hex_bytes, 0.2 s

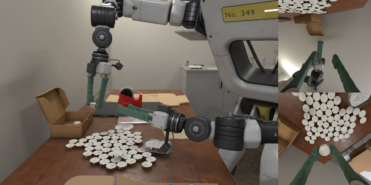R -177 233 817, -16 98 -12, 75 4 -65, 36. L -45 228 711, -87 -8 49, -46 -23 -86, 54. Camera 439, 0 23 97, 100 1 0

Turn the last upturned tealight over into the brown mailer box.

86C6038CC811865987C277FF8007DD800800800913
